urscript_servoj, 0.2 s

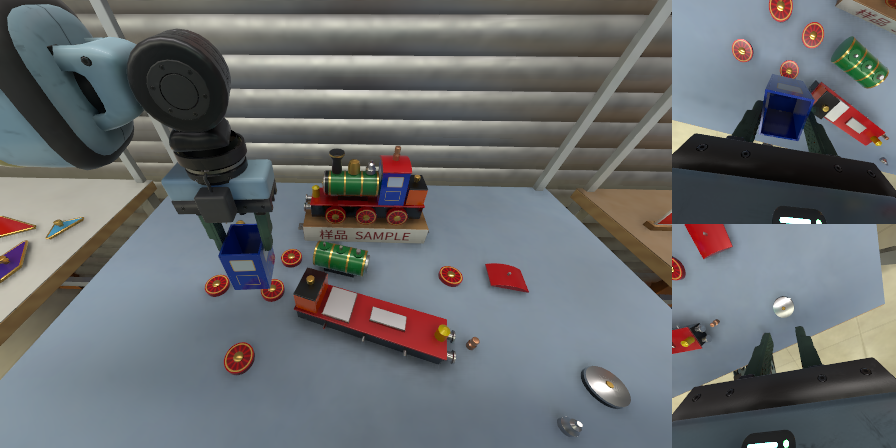R joints 141 91 -85 129 -75 108 -124, 342 -418 179, 0 1 -100, -26 -97 -1, 32. L joints 147 37 -99 111 111 -90 78, 458 148 186, -1 1 -100, 9 -100 -1, 55. Torso joints 322. Base. Camera 223 3 447, 73 3 -69, 4 -100 0
servoj([2.4618, 1.5844, -1.4891, 2.2494, -1.3103, 1.8767, -2.1702]) # right
rq_move(180) # right
servoj([2.5680, 0.6464, -1.7215, 1.9339, 1.9293, -1.5710, 1.3534]) # left
rq_move(128) # left
set_torso([0.322])
set_base([0.000, 0.000, 0.0000])

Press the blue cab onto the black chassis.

servoj([2.5562, 0.4948, -1.6771, 1.8844, 1.9458, -1.5547, 1.3113]) # left
rq_move(151) # left
